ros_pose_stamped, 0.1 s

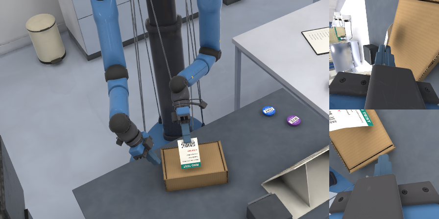R 624 -17 150, 11 49 -87, 98 -22 0, 0. L 547 105 180, 81 11 -58, -57 -8 -82, 0. Base. Camera 1638 188 1412, -71 -10 -69, -4 99 -11
right_pose: {position: {x: 0.6236, y: -0.0168, z: 0.1502}, orientation: {x: -0.754, y: -0.605, z: -0.201, w: 0.162}}
right_gripper: {position: 0.0000}
left_pose: {position: {x: 0.5474, y: 0.1051, z: 0.1802}, orientation: {x: -0.668, y: 0.584, z: -0.302, w: 0.347}}
left_gripper: {position: 0.0002}
base: {forward: 0.0000, left: 0.0000, turn_left: 0.000}

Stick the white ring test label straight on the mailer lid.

right_pose: {position: {x: 0.6232, y: -0.0173, z: 0.1503}, orientation: {x: -0.753, y: -0.605, z: -0.204, w: 0.162}}
left_pose: {position: {x: 0.5471, y: 0.1048, z: 0.1804}, orientation: {x: -0.668, y: 0.584, z: -0.302, w: 0.347}}
left_gripper: {position: 0.0000}
base: {forward: -0.0001, left: -0.0003, turn_left: 0.000}
